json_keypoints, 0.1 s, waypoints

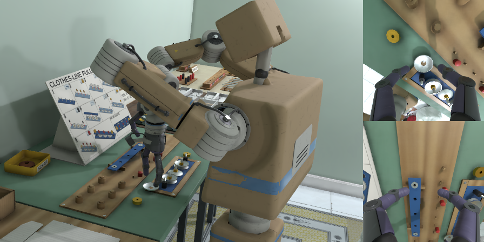R 460 -108 57, 0 0 -100, -98 -19 0, 57, tips 0 -37 136, 0 36 137. L 288 129 45, 0 0 -100, 83 -56 0, 60, tips 0 39 146, 0 -38 146. Base. Camera -325 1147 635, 44 -84 -32, -87 -49 9
{"right": {"points": [460.1, -108.5, 176.9, 497.8, -101.2, 57.0, 422.6, -115.4, 56.9], "thumb": [0.0, -36.7, 135.8], "index": [0.0, 36.4, 136.7]}, "left": {"points": [288.0, 128.6, 164.8, 321.0, 106.5, 44.7, 254.7, 151.1, 44.8], "thumb": [0.0, 38.7, 146.1], "index": [0.0, -37.8, 146.4]}, "base": [0.0, 0.0, 0.000]}

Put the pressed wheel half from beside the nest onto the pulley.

{"right": {"points": [459.8, -108.7, 177.2, 517.0, -98.6, 57.3, 403.1, -118.3, 57.0], "thumb": [0.0, -61.2, 147.1], "index": [0.0, 60.7, 146.9]}, "left": {"points": [288.3, 128.7, 165.0, 320.9, 106.9, 44.9, 255.3, 151.0, 45.1], "thumb": [0.0, 38.5, 146.1], "index": [0.0, -37.7, 146.7]}, "base": [0.0, 0.3, 0.001]}
